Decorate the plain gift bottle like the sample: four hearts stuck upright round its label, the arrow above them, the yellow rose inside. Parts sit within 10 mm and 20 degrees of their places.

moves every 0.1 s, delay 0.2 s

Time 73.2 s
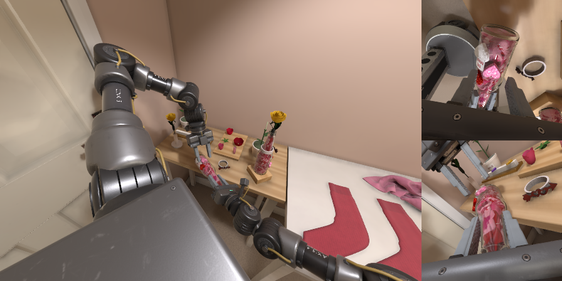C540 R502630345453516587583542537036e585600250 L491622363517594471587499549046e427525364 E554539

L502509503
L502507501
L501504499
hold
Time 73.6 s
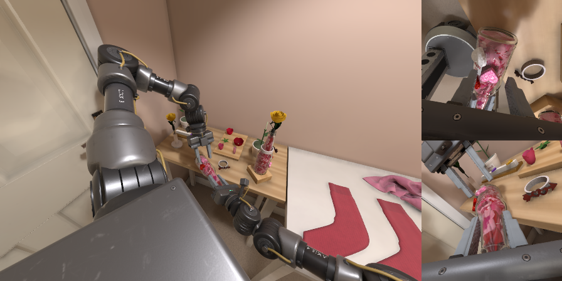C540 R502630345453516587583543537036e584600250 L492625364517594471587499549046e429526365 E554539

hold
L500500500500500500497
L500500500500500500496
hold
L500500500500500500497
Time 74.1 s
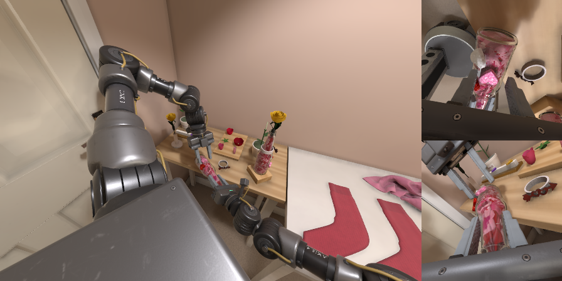C540 R502630345453516587583542537036e584600250 L492625364517594471587499549046e429527366 E554539

hold
L500500499500500500497
L500499499
L500499499500500500497
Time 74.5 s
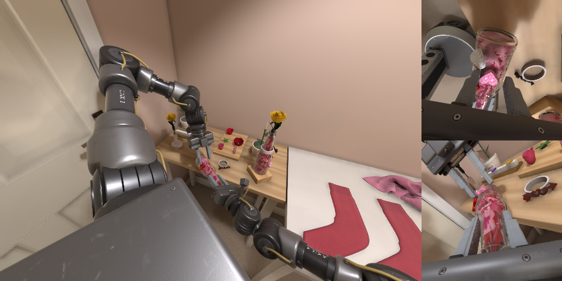C540 R502630345453516587583542537036e584600250 L492626364517594471587499549039e429527366 E554539

hold
L500500500500500500497
hold
L500500500500500500497
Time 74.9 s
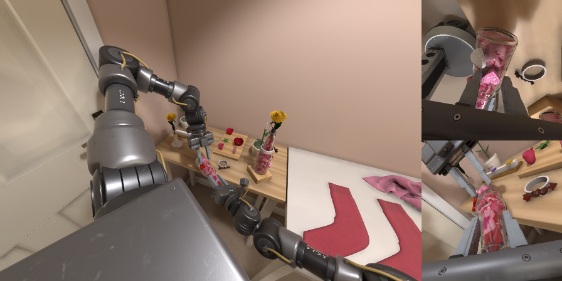C540 R502630345453516587583542537036e584600250 L492625364517594471587499549033e429527366 E554539

hold
hold
L500500500500500500496
L500500500500500500509
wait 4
L500497500500500500506
L500493500
L498490500
L496489499
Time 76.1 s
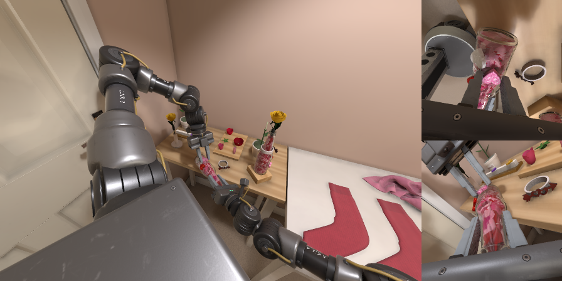C540 R502630345453516587583542537036e584600250 L492625364517594471587499549029e429527366 E554539

hold
L498496499
hold
hold
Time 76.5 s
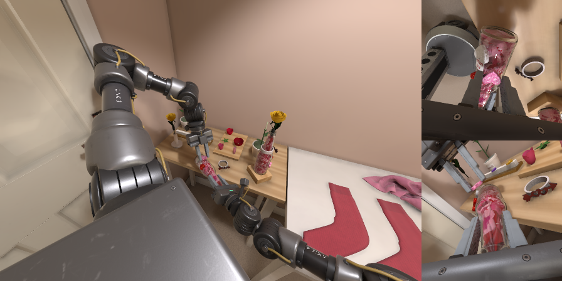C540 R502630345453516587583542537036e585600250 L491622364518594471587499549028e427525364 E554539

hold
L501501499501504499500
L501503498501508499500
L501505498500507499500
L500507498
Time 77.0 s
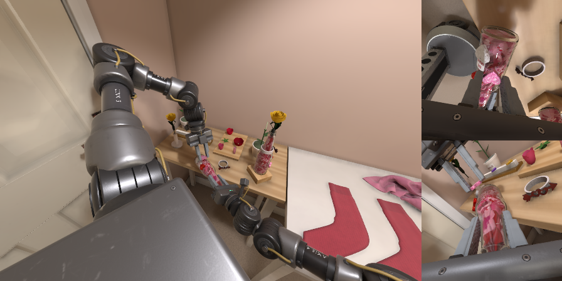C540 R502630345453516587583542537036e585600250 L491622364517594471588498547028e427525364 E554539

L500507499
L500505499
hold
L501501500501500500510
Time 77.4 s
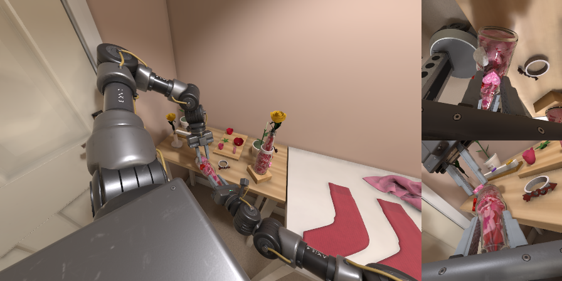C540 R502630345453516587583542537036e585600250 L491624363516594470591498542028e429526365 E554539

hold
hold
hold
L500499499
